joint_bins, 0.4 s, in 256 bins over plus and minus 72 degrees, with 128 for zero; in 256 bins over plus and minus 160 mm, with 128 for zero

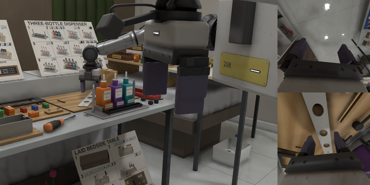R joints 37 88 -57 75 94 -70 104, 365 -712 57, 0 0 -100, -88 47 0, 57. L joints 107 60 -95 102 100 -97 42, 506 347 294, 0 0 -100, 0 -100 0, 94. Torso joints 301. Base. Camera 719 740 400, -37 -90 -23, -93 38 4

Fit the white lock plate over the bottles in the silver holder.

128 128 128 128 128 128 128 154 128 128 128 128 128 128 128 255 128 128 128 128
